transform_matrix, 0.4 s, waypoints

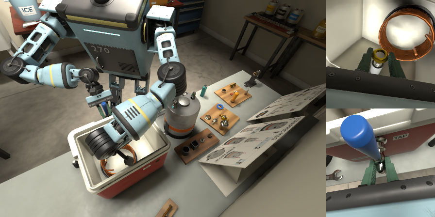R 393 76 913, 48 48 -74, 71 -71 1, 21. L 525 199 930, -45 -1 -89, 67 -67 -33, 36. Base. Camera 807 392 1542, -64 -8 -76, -19 98 6
right matrix: 0.518 0.708 0.481 0.393 0.523 -0.707 0.476 0.076 0.677 0.005 -0.736 0.913; gripper: 0.021
left matrix: 0.595 0.666 -0.450 0.525 0.743 -0.670 -0.009 0.199 -0.307 -0.329 -0.893 0.930; gripper: 0.036
base: 0.000 0.000 0.000

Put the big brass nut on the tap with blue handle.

right matrix: 0.515 0.706 0.485 0.394 0.520 -0.708 0.478 0.077 0.681 0.006 -0.732 0.914; gripper: 0.000
left matrix: 0.573 0.668 -0.475 0.510 0.742 -0.669 -0.046 0.182 -0.348 -0.326 -0.879 0.927; gripper: 0.000
